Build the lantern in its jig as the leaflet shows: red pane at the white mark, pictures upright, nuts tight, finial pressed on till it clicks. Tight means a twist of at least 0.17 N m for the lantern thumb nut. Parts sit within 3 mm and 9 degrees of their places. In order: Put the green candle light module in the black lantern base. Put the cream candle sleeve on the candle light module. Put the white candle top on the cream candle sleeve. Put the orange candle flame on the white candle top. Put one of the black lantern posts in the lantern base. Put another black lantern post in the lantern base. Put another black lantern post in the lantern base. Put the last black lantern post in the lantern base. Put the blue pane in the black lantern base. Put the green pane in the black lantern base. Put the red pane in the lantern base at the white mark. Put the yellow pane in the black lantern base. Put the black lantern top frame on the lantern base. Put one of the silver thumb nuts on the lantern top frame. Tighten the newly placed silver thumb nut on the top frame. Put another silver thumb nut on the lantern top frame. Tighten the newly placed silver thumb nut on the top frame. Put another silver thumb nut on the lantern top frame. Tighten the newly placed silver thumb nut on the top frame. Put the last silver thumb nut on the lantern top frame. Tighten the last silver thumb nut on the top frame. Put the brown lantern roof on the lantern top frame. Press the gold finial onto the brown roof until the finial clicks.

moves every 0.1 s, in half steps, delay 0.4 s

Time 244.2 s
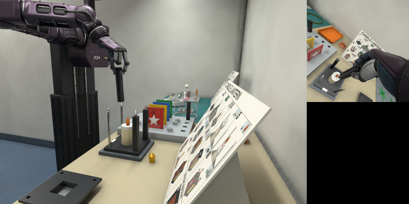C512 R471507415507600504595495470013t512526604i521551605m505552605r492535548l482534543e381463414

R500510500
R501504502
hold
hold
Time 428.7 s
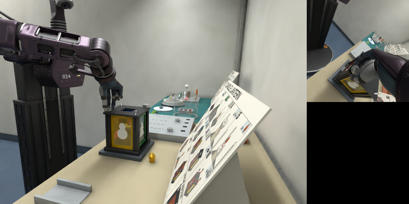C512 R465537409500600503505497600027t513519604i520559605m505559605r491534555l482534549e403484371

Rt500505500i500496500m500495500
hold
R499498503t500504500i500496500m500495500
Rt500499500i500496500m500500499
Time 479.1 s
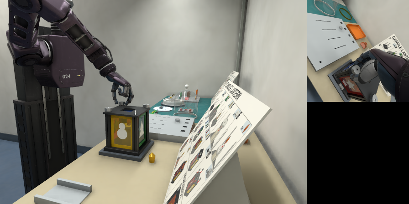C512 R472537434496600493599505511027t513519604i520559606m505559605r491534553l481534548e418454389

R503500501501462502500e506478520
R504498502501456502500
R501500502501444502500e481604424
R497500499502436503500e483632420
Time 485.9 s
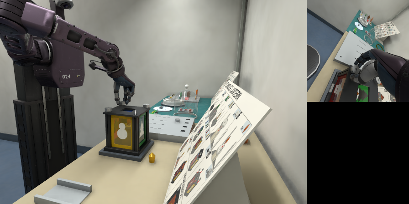C512 R473537433496600494547507588027t512519604i520559605m505559606r492534555l482533550e414473378

hold
Rt500504500i500496500m500495499
R500500500
R500500500t500504500m500495500
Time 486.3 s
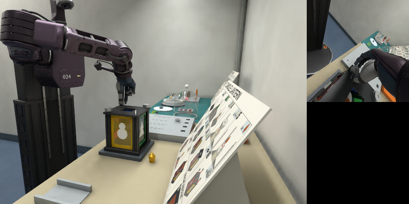C512 R473537434497600495509505599027t512519604i520559605m505559606r492534555l482533550e419481379

R500500500499506498500t500499500i500496500m500496500
R501500502496542498500t500503500i500499500m500499500e477474491
R500500500495582496500t501509498i500497499m500497498r500500498l500500499
R498498501497594495500t502515496i499494498m500494497l500500498e461430495
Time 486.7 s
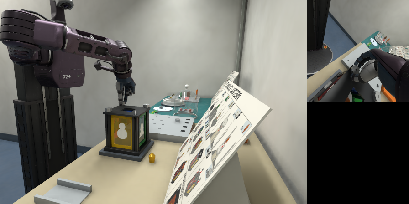C512 R473537434497600495509506599022t512521604i520556605m505555605r492534555l482533550e419481379

R498498504498586494500t502513496i499493498r500500498l501500498e477414513
R499498506498576494500t503513497i499491498m500492498r500500498l501500498
R498498504497572495500r500500498l501500498e496444519
R496498505498572497500r500500498e497500499
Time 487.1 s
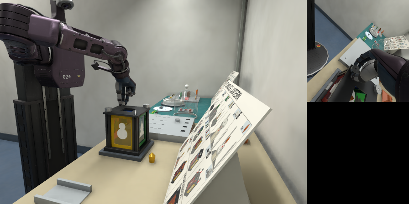C512 R473537433496600493535508593020t512523604i520556605m505555605r492534555l482533550e415477378

R498498504497574495500t504514496m499494497r500500498l500500498e503536486
R499498503497584492500
R502498503497600492500i498493498r500500498l500500498
R503498505496610493500e567482552
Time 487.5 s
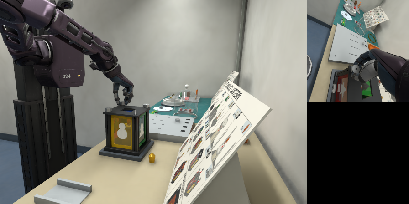C512 R473537433496600494579507561017t511524604i521555605m506553605r492534552l483533547e412462381

R503498505496616493500r500501498l500501498e582436592
R504498507493614493500e583406627
R503498505493614493500e573406648
R504498502493616493500e559426648
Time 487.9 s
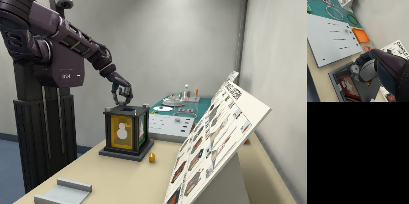C512 R472537433496600495600505508017t512524604i521555605m505552604r492534550l482533545e416468381

R504496502493616493500t506514496m500496499r500501499l500501499
R504496502493614493500e543502580
R503498501496610493500e535504572
R502498503496580493500i499492497m501494497
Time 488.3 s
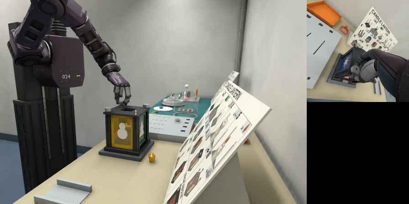C512 R472537433496600495576500435017t510524604i520554605m504552604r492535548l482534543e431453402

R502498503496538498500
Re503500512
hold
hold
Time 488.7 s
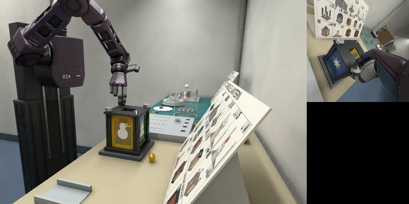C512 R472537433496600495508495400017t511524604i520555605m504553605r492536547l482535543e440450421

hold
R503500501500494500500t503508498i499494499m500497499
R503500501500482500500t500501500i500499500m500499500e497502488
R502500499502448503500t500498500i500502500m500502500e489508457
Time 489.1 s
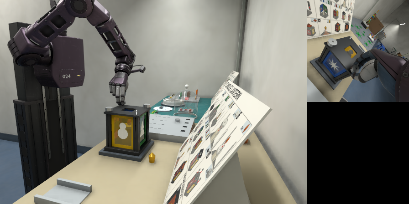C512 R472537434496600494491494401017t512525604i520555605m505553605r492536547l482535543e441450425

R504500499503414505500t500497500i500503500m500503500
R503500501503392505500e465478454
R499500503503388505500
R495500503504388507500m500501500e450502416
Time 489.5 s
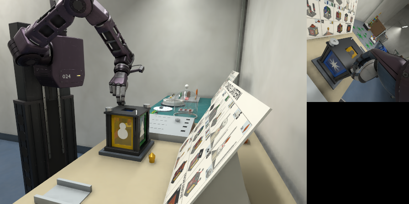C512 R472537434497600494499494400019t512524604i521556606m505554605r492536547l482535543e441450424

R498500501504388507500e439532382
R499500498504388507500
R500500500504388507500m500501500e429534403
R499498503504388507500e430536415
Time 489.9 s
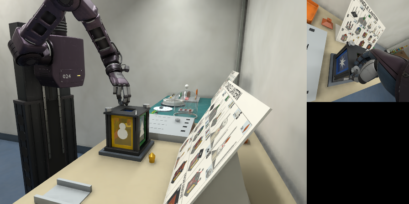C512 R473537434496600494566498425025t512520604i520559606m505556605r492536547l482535543e435447414

R499500503504392507500
R500500500505414504500m500501500r500499502l500499501
R501498502504436502500t500499500r500499503l500498504
R502498503504450502500m500501500l500499503e499472520
